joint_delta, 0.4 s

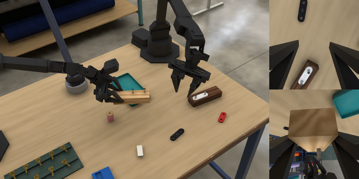R joints 71 21 94 -32 26 44, 293 53 914, 44 55 -71, -78 63 1, 45. L joints 27 17 84 13 71 126, 457 217 941, 2 -26 -97, -98 -20 3, 46. Camera 951 -354 1643, -60 43 -67, 63 77 -7

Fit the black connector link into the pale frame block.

R502498506486500516490 L542648381467484455501
